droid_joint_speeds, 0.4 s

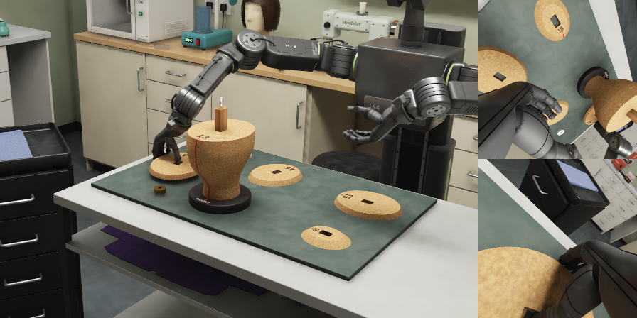R joints 106 43 -137 60 90 -73 106, 597 -472 889, 0 14 -99, 0 -99 -14, 63, tips 12 0 105, 18 77 106, 4 72 105, -11 73 102, -23 71 93. L joints 101 48 -93 89 -40 57 -60, 562 72 1113, 5 -100 4, -7 4 100, 45, tips 12 -10 105, 18 -68 105, 3 -68 105, -10 -69 102, -23 -70 92. Torso joints 672. Base. Camera 1923 733 1591, -76 -54 -36, -59 81 2

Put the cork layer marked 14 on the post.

[0.00, 0.00, 0.00, 0.00, 0.00, 0.00, 0.00, 0.26, 0.000, 0.000, 0.000, -0.001, -0.009, 0.000, 0.000, 0.003, 0.000, -0.002, -0.001, 0.000, 0.000, 0.000, 0.000, -0.03, -0.05, 0.02, -0.06, 0.02, 0.04, -0.05, 0.44, 0.000, 0.000, 0.000, 0.000, 0.000, 0.000, 0.000, 0.000, 0.000, 0.000, 0.000, 0.000, 0.000, 0.000, 0.000, 0.000, 0.000, 0.000, 0.000]
